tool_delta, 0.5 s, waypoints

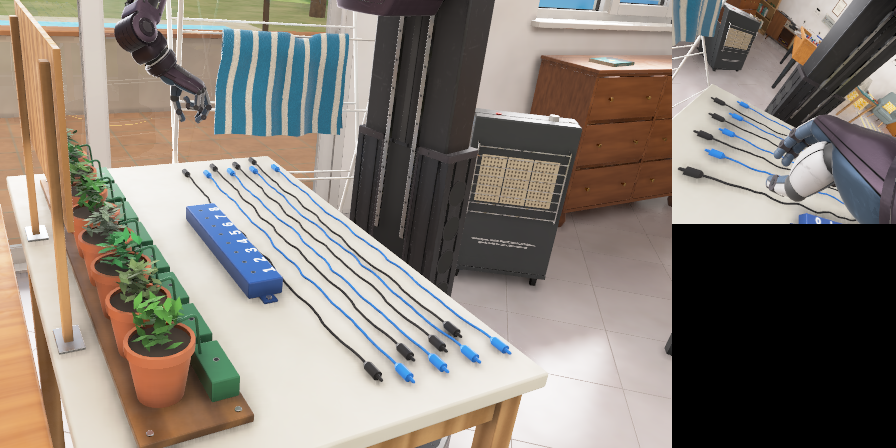R -275 369 1342, 1 99 10, 97 -3 24, 19, tips 13 24 105, 20 55 105, 5 55 105, -8 33 55, -18 32 50. Base. Camera 536, 4 40 92, 100 -9 0

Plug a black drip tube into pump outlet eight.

R498505539501504470499t500500500i500500500m500500500r500500500l500500501 B500499500
